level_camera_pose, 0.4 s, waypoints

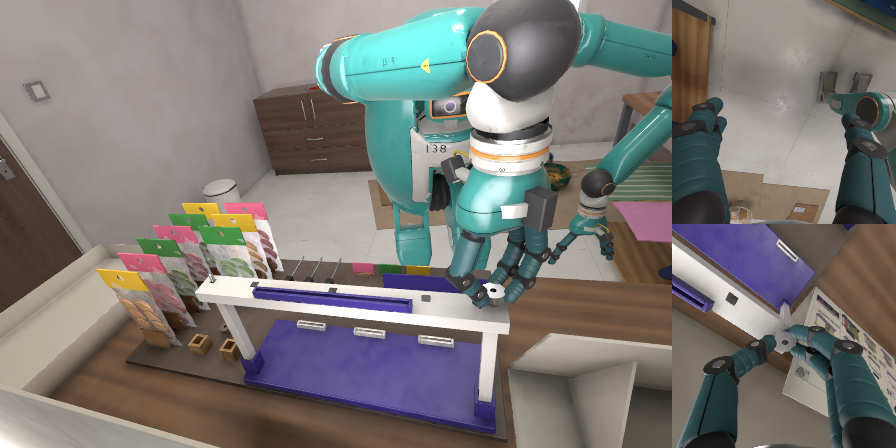R 123 277 274, -1 100 1, 92 1 39, 13, tips 0 -16 145, 12 15 146, -12 13 147. L 591 710 785, 0 100 0, -100 0 2, 126, tips 0 75 145, 12 -74 147, -12 -74 147. Base. Camera 1298, -9 52 85, 98 18 0
R531569319499600501592501539013t500500500i500500500m500500500 L648677446500600500400500502126t500500500i500500500m500500500 B500500500

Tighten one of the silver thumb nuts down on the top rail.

R531569319499600501589501454000t500517493i500488495m500487495
